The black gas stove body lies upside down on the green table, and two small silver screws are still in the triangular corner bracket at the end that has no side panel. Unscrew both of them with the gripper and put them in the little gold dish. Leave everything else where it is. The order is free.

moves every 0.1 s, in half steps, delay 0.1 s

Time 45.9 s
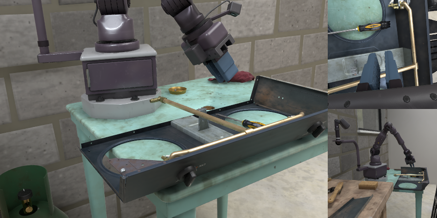C520 R532543415556583500545470416012e468442439

R438502406514548498500
R436504406515548496500
R436508406515548496500
R432510407513546496500
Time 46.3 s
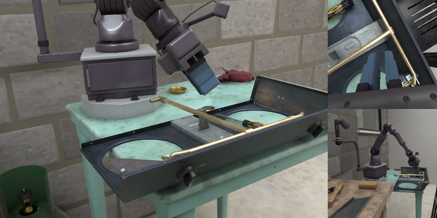C520 R518543393556582488510479403012e464444436

R430514410513544496500
R430518408513542496500
R433520413512538497500
R438520420510534499500e506536471
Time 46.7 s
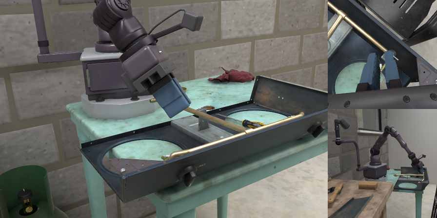C520 R503546372553582479476491403012e462451430

R445518431508530500500e509534473
R454516442506524498500
R461516453504518499500
R469512465504514501500
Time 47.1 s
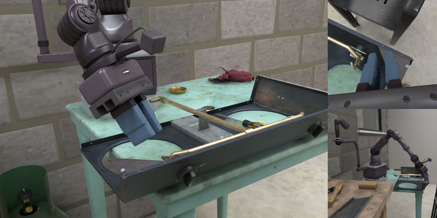C520 R489551355548583473453498412012e462461423

R481508476502508501500
R490504486502504499500
R496502493
hold
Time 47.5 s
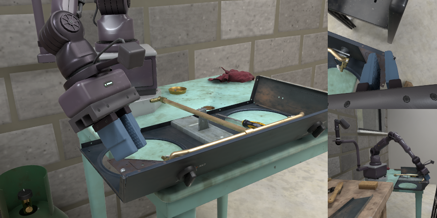C520 R485553350547584472448500415012e462463421

R500500500
hold
R500500500500502500500
R499500498500510500500
R499502496501518502500
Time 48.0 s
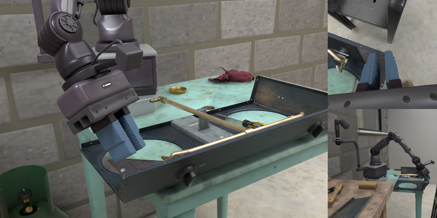C520 R485553350546584471447500415012e462463421

R496504495501534504500
R495506495503552503500
R493506491501566502500
R491506490498574501500
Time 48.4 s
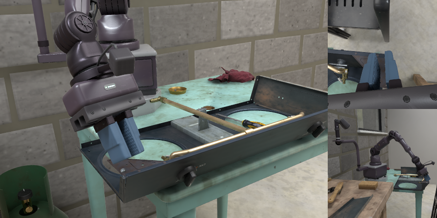C520 R484554349533585460423500436012e466461423

R491506492496572499500
R492504494496564499500
R493504496495554497500
R495502497493542498500
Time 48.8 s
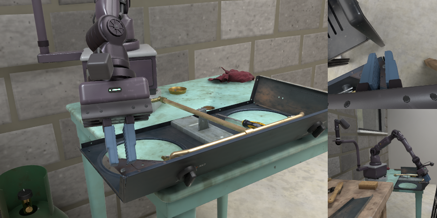C520 R483555347509584446401499483012e477459425

R497502497496528499500
R499502498498516501500
hold
R500500500500502500500
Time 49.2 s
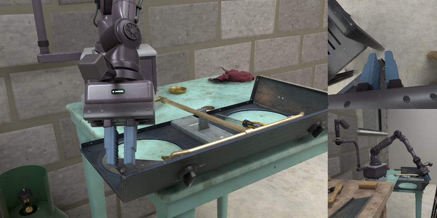C520 R482555347499582443400500502012e487461426

hold
hold
R500504500
R500508500
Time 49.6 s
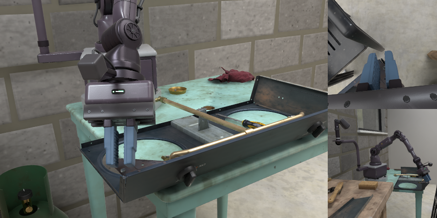C520 R482555347498582443400500503012e487461426

R500506500
R500504500
hold
R500502500
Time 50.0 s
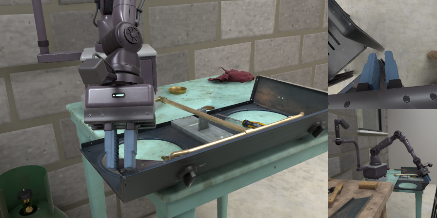C520 R482557347498582443400500503012e486462426

hold
R500500500500500500497
hold
R500500500500500500497
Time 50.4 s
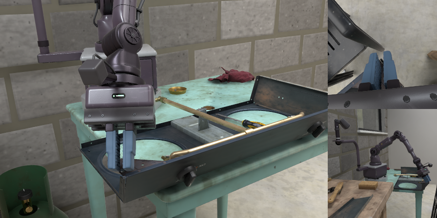C520 R482557347498582443400500503008e486462425

hold
hold
hold
hold
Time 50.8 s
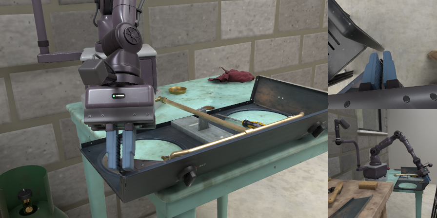C520 R482557347498582443400500503007e486462425

hold
R500502500500494500500
R502502499500484500500
R502502501500472500500
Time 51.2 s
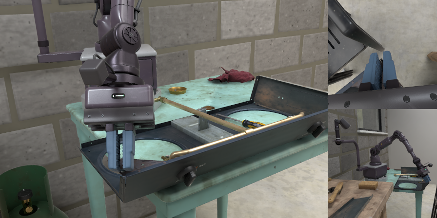C520 R482557347501582443400500499007e484461425

R504502501500458500500
R505500503500446500500
R505500505500436500500e427512494
R507500504500430500500e448518492
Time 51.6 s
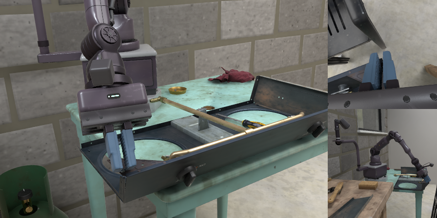C520 R483557347520582446407500464007e466461423

R507500504500428500500
R506500507500428500500
R506500507500432500500
R505500505501442502500
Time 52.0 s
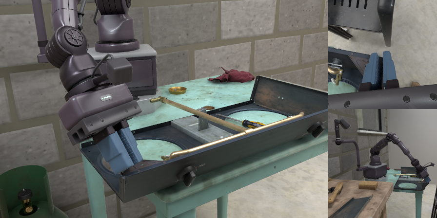C520 R485557348546582465439500421007e456466421

R504500505500454500500
R503500503498468501500
R502500501498482501505
R502500499500498500500
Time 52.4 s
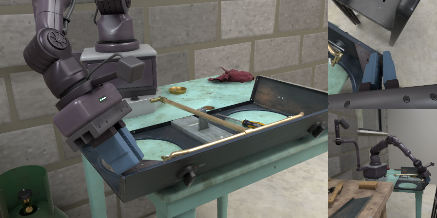C520 R485557349554582481467500406007e454471419

R499500498500512500500
R499500496500528500500
R497500497500544500500
R496500495500556500500
